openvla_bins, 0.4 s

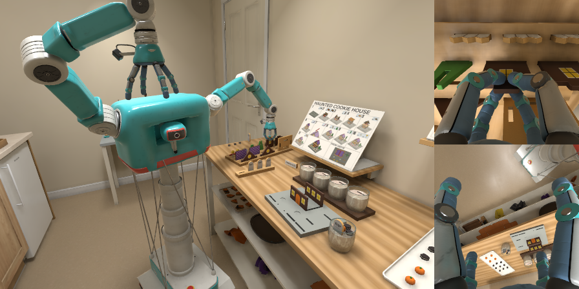R -181 -148 645, 5 94 33, 76 -25 60, 126, tips 0 -73 123, 72 0 123, 0 72 123, -72 0 123. L 374 -41 1601, 5 94 33, 24 -34 91, 10, tips 0 11 122, 11 0 122, 0 -12 122, -12 0 122. Base. Camera 598, -5 -94 -33

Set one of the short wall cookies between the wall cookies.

128 128 128 128 128 128 255 128 128 128 128 128 128 128 128 128 128 128 128 127 100 118 128 128 128 0 128 128 128 128 128 129 128 128 128 128 128 129 128 128 128
